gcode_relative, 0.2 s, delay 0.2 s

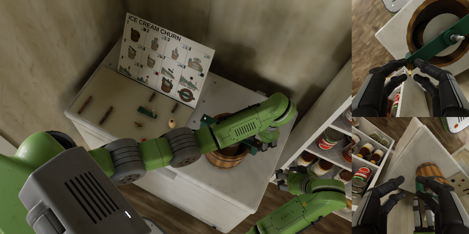R 573 -244 276, 27 36 -89, -80 60 0, 22, tips 18 -19 147, 18 19 147, -18 19 147, -18 -19 147. L 630 -99 244, 0 0 -100, 43 90 0, 12, tips 19 14 146, 18 -14 146, -18 -14 146, -18 15 146. Base. Camera 97 -167 1370, 32 29 -90, 66 -75 0

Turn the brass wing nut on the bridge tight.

T1 G91 G1 X0.0 Y0.0 Z0.0 A0.0 B0.0 C0.0 S21.6
T2 G91 G1 X0.6 Y-0.1 Z0.0 A0.0 B0.2 C-22.3 S1.2
T2 M100 (thumb) 0.0 -1.5 0.0
T2 M100 (index) 0.0 1.4 -0.2
T2 M100 (middle) 0.0 1.4 0.0
T2 M100 (ring) 0.0 -3.0 0.0
